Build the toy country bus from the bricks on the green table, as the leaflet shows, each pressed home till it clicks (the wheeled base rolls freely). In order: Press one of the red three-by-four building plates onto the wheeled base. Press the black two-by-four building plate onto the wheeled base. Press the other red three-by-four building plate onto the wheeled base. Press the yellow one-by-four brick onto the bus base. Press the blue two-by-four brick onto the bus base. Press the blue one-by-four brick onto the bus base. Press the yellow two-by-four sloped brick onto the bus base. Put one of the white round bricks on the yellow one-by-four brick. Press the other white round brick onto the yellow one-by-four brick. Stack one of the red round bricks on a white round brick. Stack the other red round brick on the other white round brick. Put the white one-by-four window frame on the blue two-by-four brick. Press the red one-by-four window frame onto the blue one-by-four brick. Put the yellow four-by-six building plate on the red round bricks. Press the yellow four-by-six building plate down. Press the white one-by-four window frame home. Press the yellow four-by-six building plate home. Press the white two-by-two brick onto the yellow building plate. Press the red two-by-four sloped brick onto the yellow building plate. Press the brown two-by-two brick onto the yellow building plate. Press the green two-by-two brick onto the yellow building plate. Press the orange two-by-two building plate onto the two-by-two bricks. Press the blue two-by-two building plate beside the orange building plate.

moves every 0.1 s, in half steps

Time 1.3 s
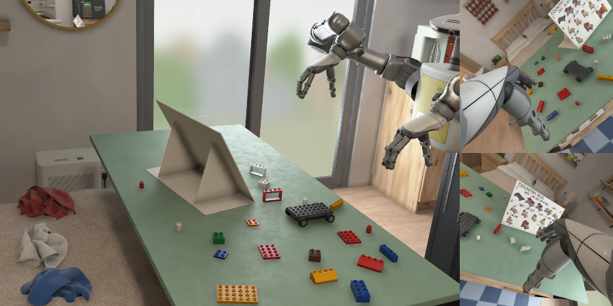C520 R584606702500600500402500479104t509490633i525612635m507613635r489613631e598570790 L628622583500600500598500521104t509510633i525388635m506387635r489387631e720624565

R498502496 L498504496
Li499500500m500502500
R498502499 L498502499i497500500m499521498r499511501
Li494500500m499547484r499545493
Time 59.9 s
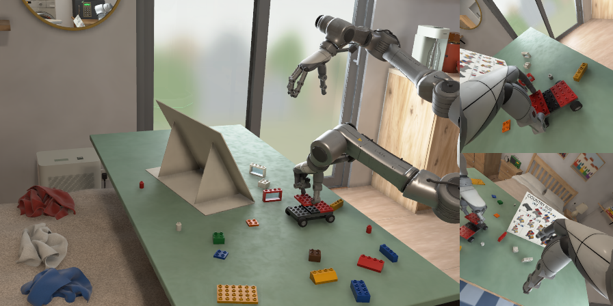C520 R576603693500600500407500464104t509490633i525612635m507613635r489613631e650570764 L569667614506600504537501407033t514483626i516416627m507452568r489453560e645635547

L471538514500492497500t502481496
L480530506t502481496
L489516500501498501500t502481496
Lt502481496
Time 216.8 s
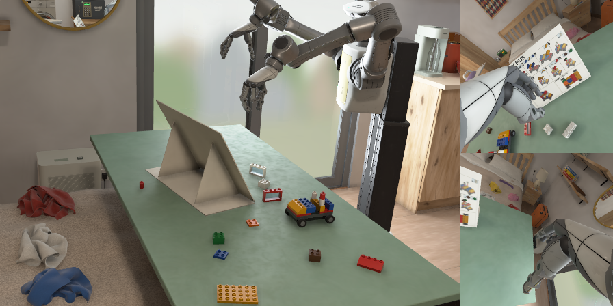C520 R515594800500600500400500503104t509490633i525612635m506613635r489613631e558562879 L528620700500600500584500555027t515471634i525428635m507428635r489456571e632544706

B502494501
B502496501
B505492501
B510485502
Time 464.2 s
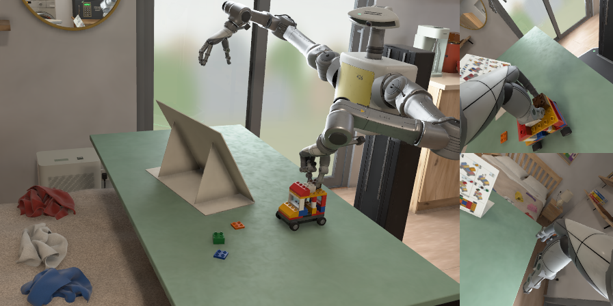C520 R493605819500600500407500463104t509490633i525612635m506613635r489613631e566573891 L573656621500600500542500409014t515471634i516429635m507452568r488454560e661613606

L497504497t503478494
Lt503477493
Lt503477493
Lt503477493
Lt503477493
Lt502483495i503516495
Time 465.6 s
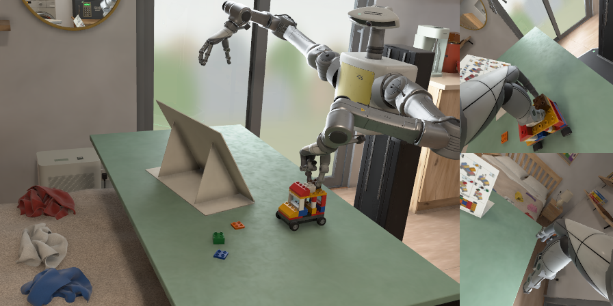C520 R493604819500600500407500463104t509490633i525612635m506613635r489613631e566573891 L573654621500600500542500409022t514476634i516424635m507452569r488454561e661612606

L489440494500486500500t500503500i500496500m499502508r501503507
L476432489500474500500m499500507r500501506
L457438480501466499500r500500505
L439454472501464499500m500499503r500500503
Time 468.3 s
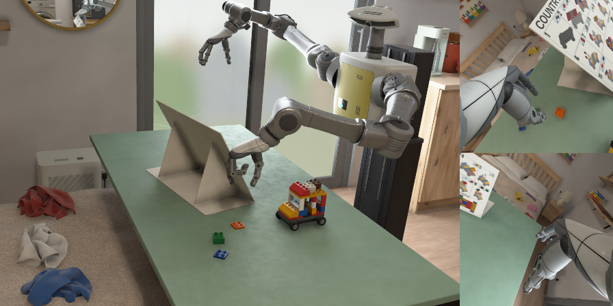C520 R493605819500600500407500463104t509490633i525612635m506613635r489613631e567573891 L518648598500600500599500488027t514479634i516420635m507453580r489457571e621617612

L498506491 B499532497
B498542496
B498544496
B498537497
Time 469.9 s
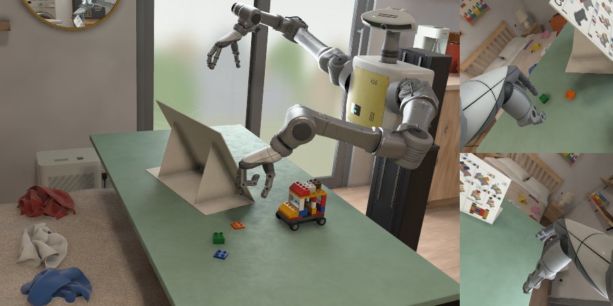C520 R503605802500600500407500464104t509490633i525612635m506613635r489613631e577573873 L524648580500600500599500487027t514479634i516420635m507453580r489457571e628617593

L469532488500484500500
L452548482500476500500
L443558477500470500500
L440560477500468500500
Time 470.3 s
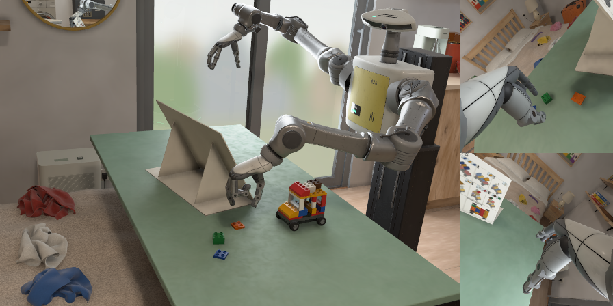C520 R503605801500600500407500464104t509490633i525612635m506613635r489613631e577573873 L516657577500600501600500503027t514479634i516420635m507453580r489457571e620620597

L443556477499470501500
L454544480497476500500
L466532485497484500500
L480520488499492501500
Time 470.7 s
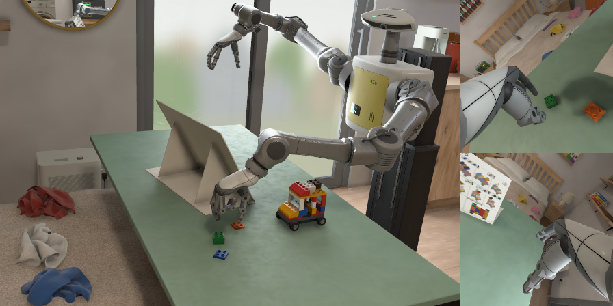C520 R503605801500600500407500464104t509490633i525612635m506613635r489613631e577573873 L508665575501600500598499520027t514479634i516420635m507453580r489457571e611624604

hold
hold
hold
L493506496
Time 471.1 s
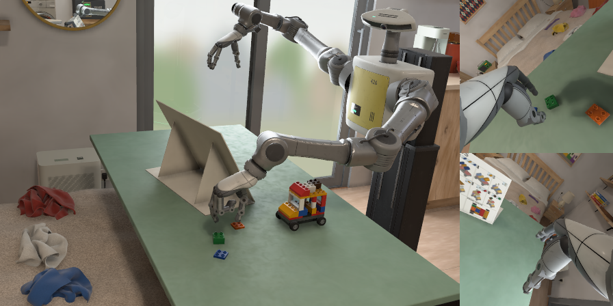C520 R503605801500600500407500464104t509490633i525612635m506613635r489613631e577573873 L507666574500600500598500521027t514479634i516420635m507453580r489457571e611624604

R496502498
hold
hold
L480520494500504500500
L465538492500510500500
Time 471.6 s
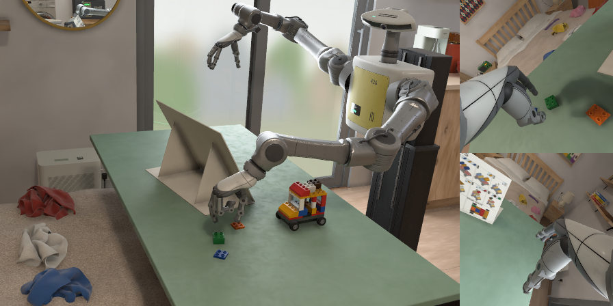C520 R503605802500600500407500464104t509490633i525612635m506613635r489613631e577573873 L506667574500600500598500520027t514479634i516420635m507453580r489457571e609624605

L465556492500514500500
L475566491500514500500
L486560491
L490542490
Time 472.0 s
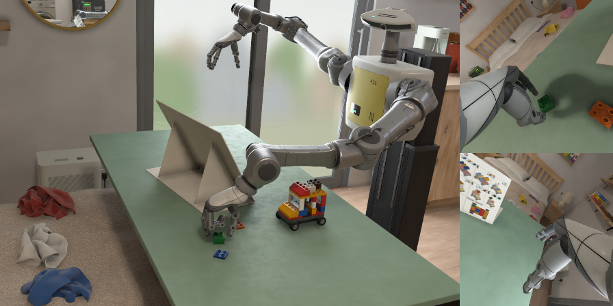C520 R503605802500600500407500464104t509490633i525612635m506613635r489613631e577573873 L502678574500600500599500511027t514479634i516420635m507453580r489457571e602627611

L493524490
hold
hold
hold
hold
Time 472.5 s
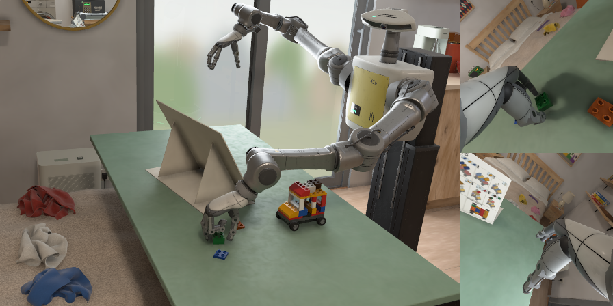C520 R503605802500600500407500464104t509490633i525612635m506613635r489613631e577573873 L502681574500600500599500511027t514479634i516420635m507453580r489457571e602628612

hold
hold
L493506493
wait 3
Lt500499500i500501500
Lt501495500i500504500
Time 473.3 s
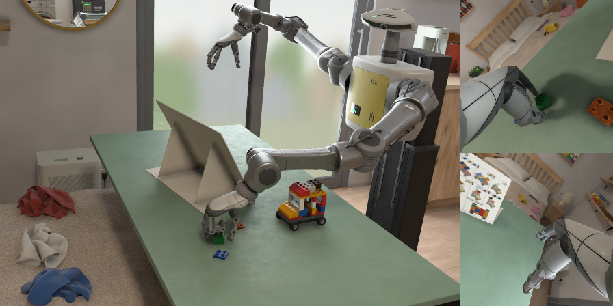C520 R503605802500600500407500464104t509490633i525612635m506613635r489613631e577573873 L503681574500600500599500511026t514479634i516420635m507453580r489457571e602628612

hold
Lt501496500i500504500
Lt501497500i500504500
Lt501497500i500504500
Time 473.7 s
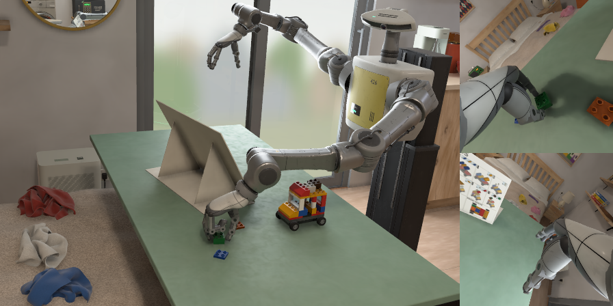C520 R503605802500600500407500464104t509490633i525612635m506613635r489613631e577573873 L503681574500600500599500511019t515474634i516424635m507453580r489457571e602628612

Lt501497500i500504500
Lt501497500i500504500
hold
Lt500489497i501511497m500500498r500500498
Lt501482495i502518494m500500496r500500497
Lt502480494i503520493r500500497
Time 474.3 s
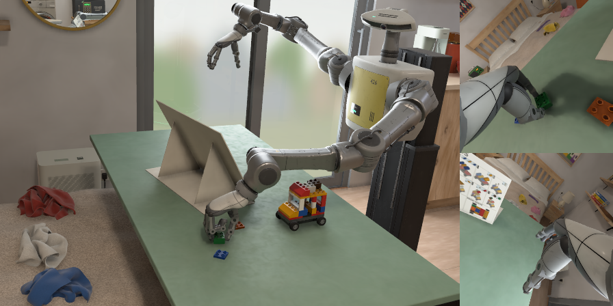C520 R503605802500600500407500464104t509490633i525612635m506613635r489613631e577573873 L503681574500600500599500511014t515471634i516429635m507453577r489457568e602628612

Lt501479494i503520494m500500497r500500497
L490504493t501479494m500500497r500500497
L490502493t502479494m500500497r500500497
L492496491t501479494m500500497r500499497
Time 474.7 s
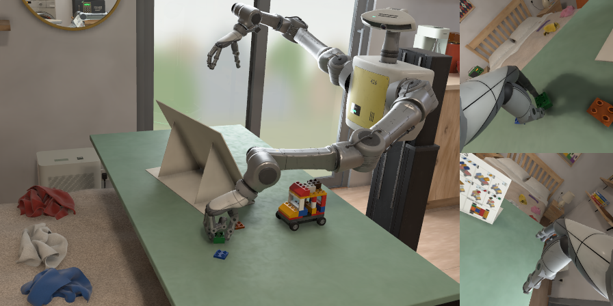C520 R503605802500600500407500464104t509490633i525612635m506613635r489613631e577573873 L503680574500600500599500511014t515471634i516429635m507453573r489456565e602628612

L492490491t501479494m500500497r500499497
L492476491t501479494m500500497r500499497
L493462493t501479494m500500497r500499498
L503444494t501479494m500499498
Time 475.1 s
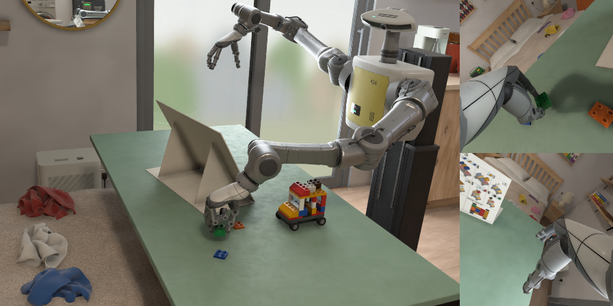C520 R503605802500600500407500464104t509490633i525612635m506613635r489613631e577573873 L503675574500600500599500511014t515471634i516429635m507453570r489455561e603626610

L516432499501496499500t501479494m500499498r500498499e572470440
L538432502501492499500t501479494e597476430
L559438507501490499500t501479494e614482428
L571446507501490499500t501479494e619482434
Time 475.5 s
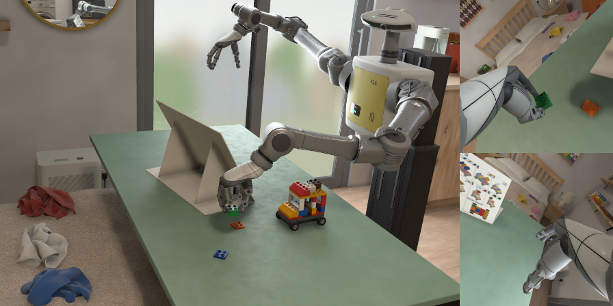C520 R503605802500600500407500464104t509490633i525612635m506613635r489613631e577573873 L511660576500600499599500516014t515471634i516429635m507452568r489453560e616622600

L572448509503490500500t501479494
L572452512503490497500t501479494
L569456512503490497500t501479494
L558466509503492497500t501480494
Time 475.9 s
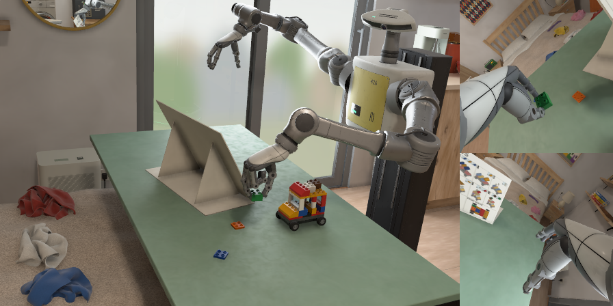C520 R503605802500600500407500464104t509490633i525612635m506613635r489613631e577573873 L527648579500600499597500524014t515470634i516429635m507452568r489453560e633618592

L544474505501494499500t501480494
L521488502501496499500t501479494
Lt501479494
L496504496t501479494
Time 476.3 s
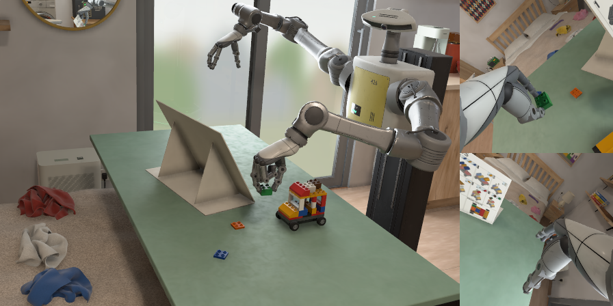C520 R503605801500600500407500464104t509490633i525612635m506613635r489613631e577573873 L533644580500600499596500527014t515470634i516429635m507452568r489453560e639616590

Lt500480494
Lt500480494
Lt500479494
Lt500479494
L494502497t500479494
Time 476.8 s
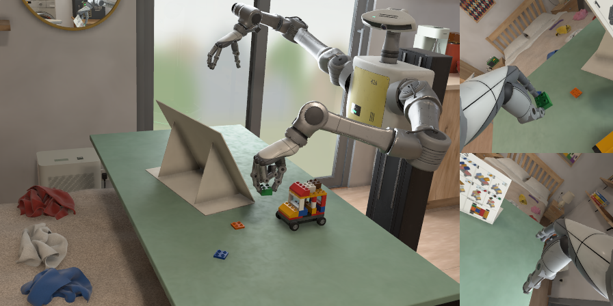C520 R503605801500600500407500464104t509490633i525612635m506613635r489613631e577573873 L533644580500600499596500527014t515470634i516429635m507452568r489453560e639616590

Lt500480494
Lt500480494
Lt500479494
Lt500479494
Lt500479494 B497497500
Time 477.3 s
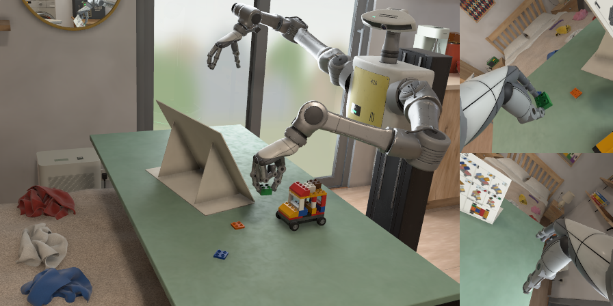C520 R503605801500600500407500464104t509490633i525612635m506613635r489613631e577573873 L533644580500600500596500527014t515470634i516429635m507452568r489453560e638616590

Lt500480494 B489490501
Lt500480494 B478479502
Lt500479494 B468470503
Lt500479494 B462464503
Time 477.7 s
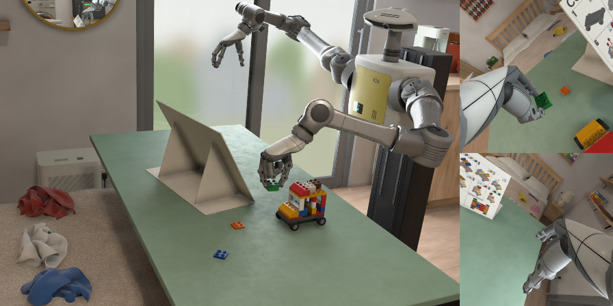C520 R507604810500600500407500463104t509490633i525612635m506613635r489613631e582573883 L539645589501600500596499528014t515471634i516429635m507452568r489453560e645616600

Lt500479494 B461463503
Lt500480494 B464466503
Lt500480494 B472474503
Lt500479494 B484485502
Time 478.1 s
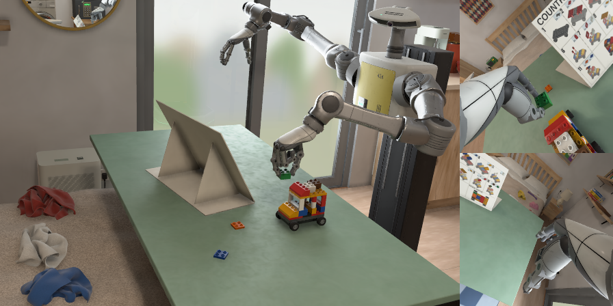C520 R516605830500600499407500463104t509490633i525612635m506613635r489613631e588573900 L550643609500600499596500529014t515471634i516429635m507452568r489453560e654616618

L496510487503500500500t500479494
Lt499479494
Lt499480494
Lt499480494
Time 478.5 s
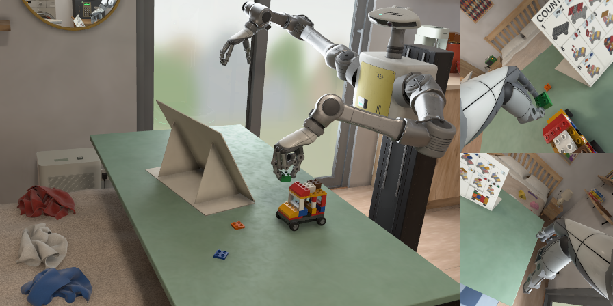C520 R516605828500600500407500462104t509490633i525612635m506613635r489613631e588574901 L550645607501600500596499529014t515471634i516429635m507452568r489453560e655616620

Lt499479494
L497500500t499479494
Lt499479494
Lt499479494
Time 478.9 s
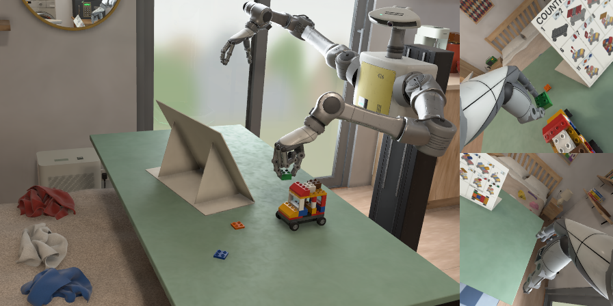C520 R516605830500600500407500462104t509490633i525612635m506613635r489613631e589573902 L550644608500600500596500529014t515471634i516429635m507452568r489453560e655616620

Lt499479494
Lt499480494
R497502497 L500502500t499480494
L518504502500496500500t499479494
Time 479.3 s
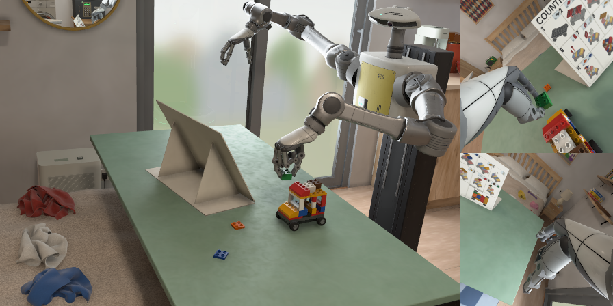C520 R516605829500600500407500462104t509490633i525612635m506613635r489613631e589573902 L550644608500600500596500529014t515471634i516429635m507452568r489453560e655616620

L542506505500492500500t499479494
L570506509500488500500t499479494
L591506514501486501500t499480493i504521493
L598508515501486501500t499480493
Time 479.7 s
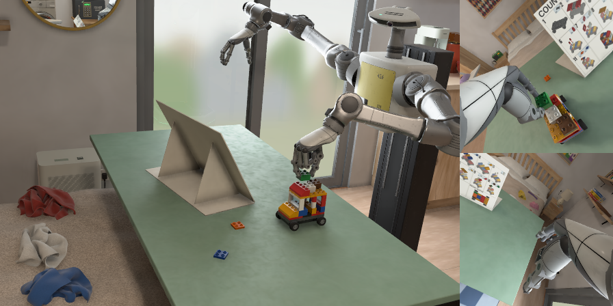C520 R516605829500600500407500462104t509490633i525612635m506613635r489613631e589573902 L567645611499600499593501538014t515470634i517429635m507452568r489453560e671615617

L591510514503486500500t498480494
L563514510501490499500t498480494i502520493
L537518504501494499500t499480494
L514516501t499479494
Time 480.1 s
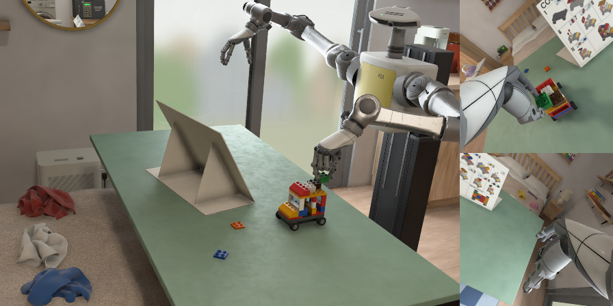C520 R517605829500600500407500463104t509490633i525612635m506613635r489613631e589573902 L579647613499600499590502543014t515471634i517429635m507452568r489453560e686610617

R496502498 L503508497501498499500t499479494i503520494
Lt499479494
L497502497501500499500t499479494
Lt499479494
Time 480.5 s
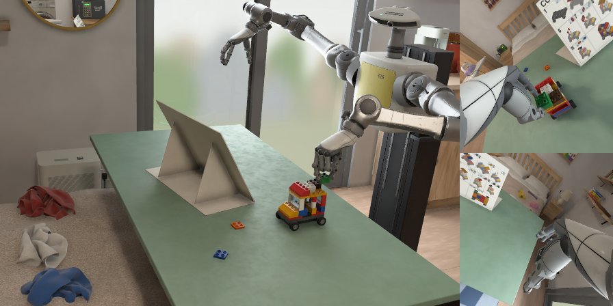C520 R516605829500600500407500462104t509490633i525612635m506613635r489613631e589573902 L580647614499600500590500543014t515471634i517429635m507452568r489453560e687610617

Lt499479494
Lt499479494
Lt499480494
Lt499480494
Lt499479494
Lt499479494
Lt499479494
Lt499480494
Lt499480494
L496504496t499479494
L492508491499498501500t499479494
L486512485496496501500t499479494
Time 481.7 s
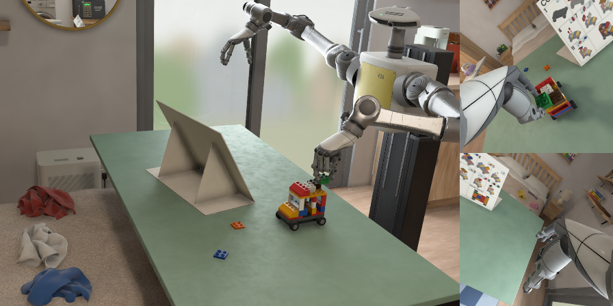C520 R517605829500600500407500462104t509490633i525612635m506613635r489613631e589573902 L580648613499600500590501544014t515471634i517429635m507452568r489453560e687610617

L488510487t499480494
L493506493t499480494
Lt499479494
Lt499479494
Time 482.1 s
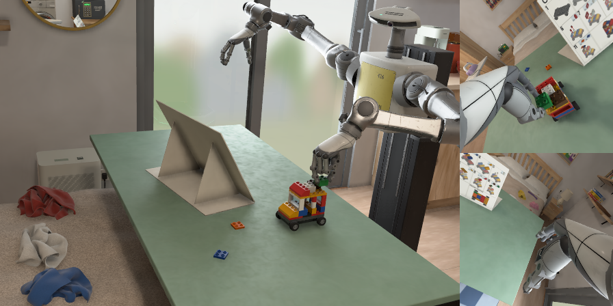C520 R516605829500600500407500462104t509490633i525612635m506613635r489613631e589573902 L579649612499600498589501545014t515471634i517429635m507452568r489453560e685612617

Lt499479494
Lt499480494
Lt499480494
Lt499479494
Lt499479494
Lt499479494
Lt499480494
Lt499480494
Lt499479494
L499506496t499479494
L503510494499500501500t499479494
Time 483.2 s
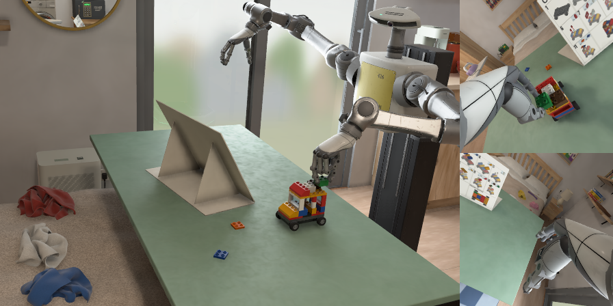C520 R516605829500600500407500462104t509490633i525612635m506613635r489613631e589573902 L579649612499600498589502545014t515471634i517429635m507452568r489453560e686612617

L503514494t499480494
L499518496t499480494
L493520498t499479494
L489518500t499479494
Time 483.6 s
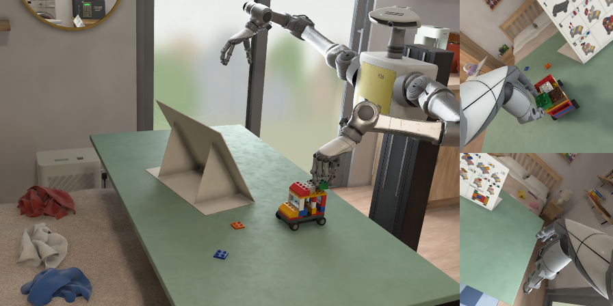C520 R517605829500600500407500462104t509490633i525612635m506613635r489613631e589573902 L579652612499600498589502545014t515471634i517429635m507452568r489453560e686613617

L490516498t499479494
L494512497t499479494
L499510496t499480494
L499508496t499480494
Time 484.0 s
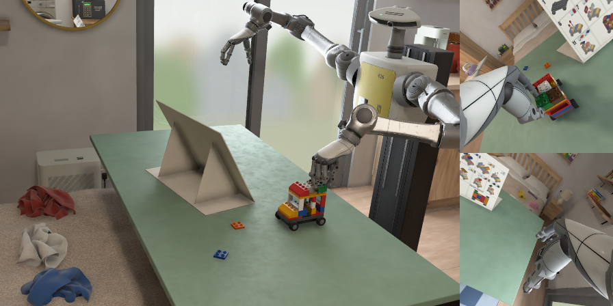C520 R516605829500600500407500462104t509490633i525612635m506613635r489613631e589573902 L578654612499600498589502545014t515471634i517429635m507452568r489453560e686614617

Lt499479494
L497504494t499479494
L496504496t499479494
L496504498t499480494
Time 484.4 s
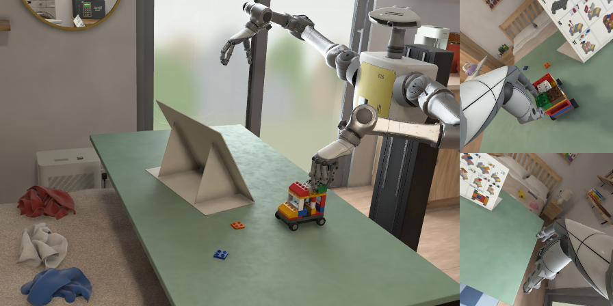C520 R516605829500600500407500462104t509490633i525612635m506613635r489613631e589573902 L578654612499600498589502545014t515471634i517429635m507452568r489453560e686615617

L496504501t499480494
Lt499479494
L497506497t499479494
L497508494t499480494
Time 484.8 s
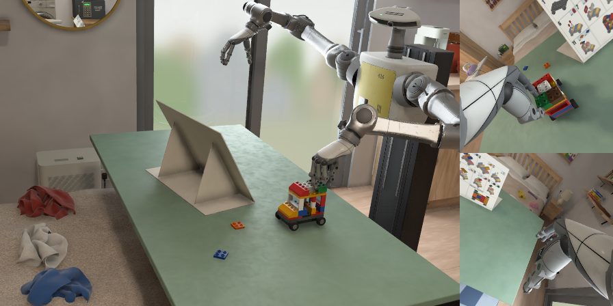C520 R517605829500600500407500462104t509490633i525612635m506613635r489613631e589573902 L578654612499600497589502545014t515471634i517429635m507452568r489453560e686615617

Lt499480494
Lt499480494
Lt499479494
Lt499479494
Lt499480494
Lt499480494
Lt499480494
Lt499479494
L497508497t499477493i503523492
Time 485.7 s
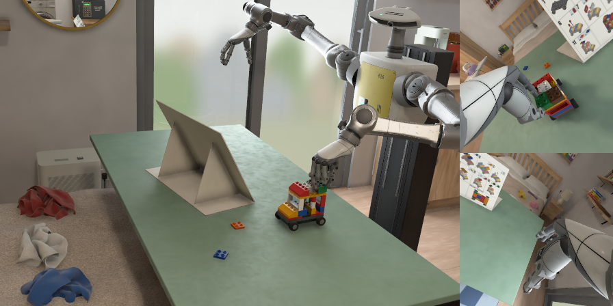C520 R517605829500600500407500462104t509490633i525612635m506613635r489613631e589573902 L578654612499600497589502545014t515471634i517429635m507452568r489453560e686615617

L497512497t500474491i504526490
L497516497t500473491i504527490
L497522497t500473490
L497526497t500473490
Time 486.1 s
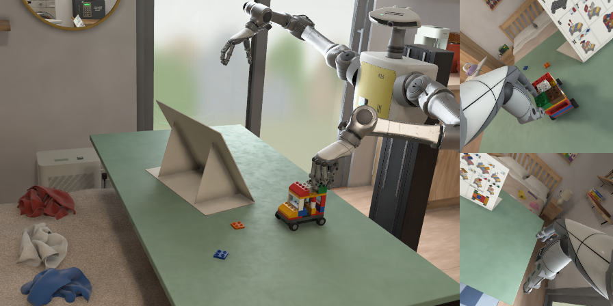C520 R517605829500600500407500462104t509490633i525612635m506613635r489613631e589573902 L578655612498600497589503545014t515470634i516429635m507452568r489453560e686615617

L497526497t500473491
L497526497t500473491
L497526497t500473491
Lt503473491
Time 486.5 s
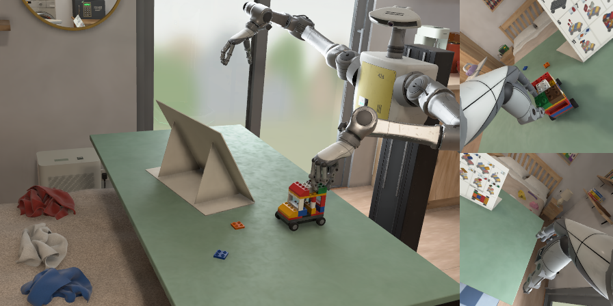C520 R517605830500600500407500462104t509490633i525612635m506613635r489613631e588573901 L578656612498600497590503544014t515470633i516429635m507452568r489453560e686616617

Lt503473491
Lt503473491
Lt503473491
L499524496t503473491
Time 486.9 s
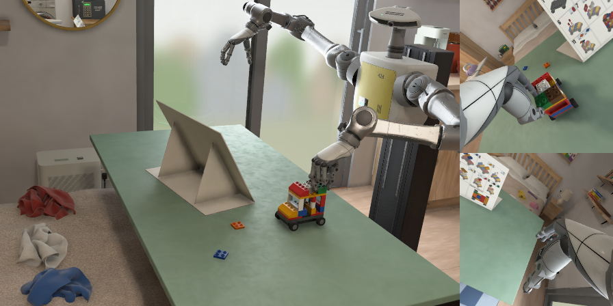C520 R517605829500600500407500462104t509490633i525612635m506613635r489613631e588574901 L578656612498600497590503544014t515470633i516429635m507452568r489453560e686616617

L499518496t503473491
L499514496t503473491
L499508496t503473491
L499506496t503473491
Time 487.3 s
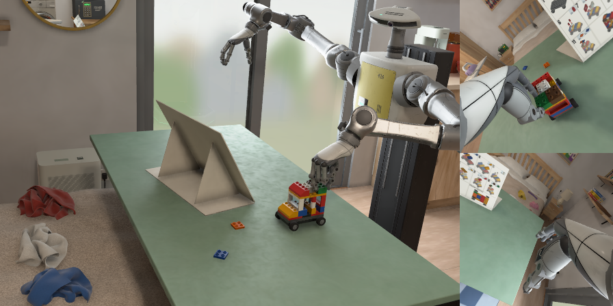C520 R516605829500600500407500462104t509490633i525612635m506613635r489613631e588574901 L578655612499600497590502544014t515470633i516429635m507452568r489453560e686615617

Lt503473491
L497506497t503473491i505526490
Lt503473491
Lt502473491
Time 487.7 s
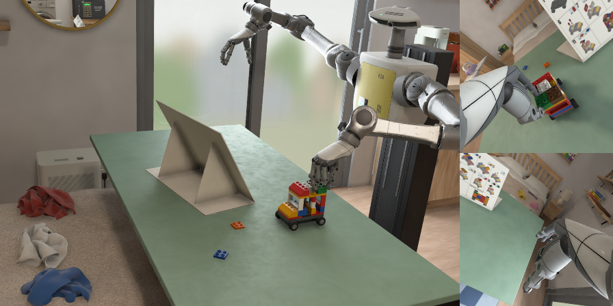C520 R517605829500600500407500462104t509490633i525612635m506613635r489613631e589573902 L578655612499600497589502545014t515470633i518429635m507452568r489453560e686615617

Lt503473491
Lt503473491
Lt502479494i501520493
L497506497t500493498i500507498
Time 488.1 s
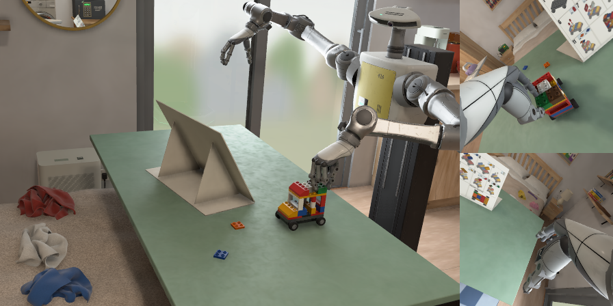C520 R517605829500600500407500462104t509490633i525612635m506613635r489613631e589573902 L578655612499600497589502545014t515471633i517429635m507452568r489453560e686615617

L497504497t500501500i501500500
Li501500500
Li501500500
Lt500500499i500499500
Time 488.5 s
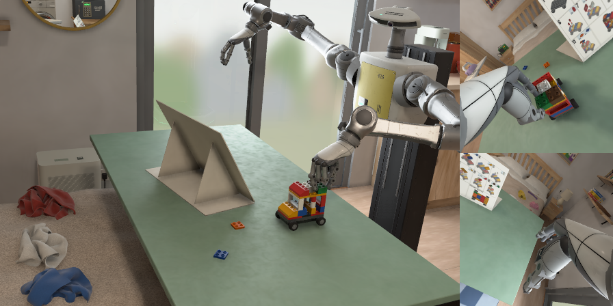C520 R516605829500600500407500462104t509490633i525612635m506613635r489613631e589573902 L578655612499600498589502545017t515472634i518427635m507452568r489453560e686615617

L496502496t500502500i501497500
L496490496t499506500i500494500m500501504r500501503
L497476497t499505501i499495500m500501506r500501505
L497464497i498498500m500500506r500501506
